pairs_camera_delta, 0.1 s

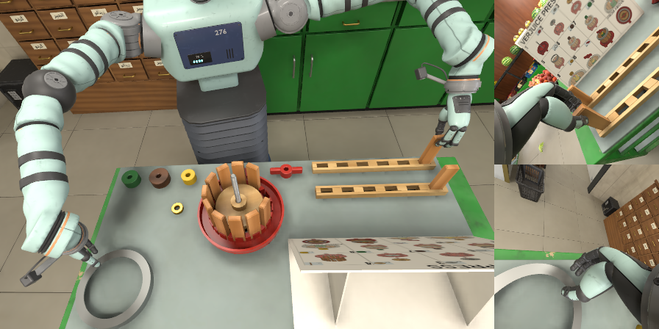R -354 215 660, 28 72 63, -64 -35 69, 31, tips 13 17 105, 20 61 105, 6 61 105. L 470 -62 697, 8 59 80, 2 -81 59, 8, tips 13 -29 105, 20 -50 106, 5 -49 106. Base. Camera 686, -8 -59 -80

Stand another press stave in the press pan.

R: position x=-1 y=+0 z=+0 rotation rx=+0.0 ry=+0.1 rz=-0.1 grip=-1 thumb thumb_x=+0 thumb_y=+0 thumb_z=+0 index index_x=+0 index_y=+0 index_z=+0 middle middle_x=+0 middle_y=+0 middle_z=+0 | L: position x=-24 y=-14 z=-31 rotation rx=-0.1 ry=+2.0 rz=+2.3 grip=-8 thumb thumb_x=+1 thumb_y=-8 thumb_z=-2 index index_x=-1 index_y=+5 index_z=-1 middle middle_x=+0 middle_y=+4 middle_z=-2 | base forward=+0 left=+0 turn_left=+0.0
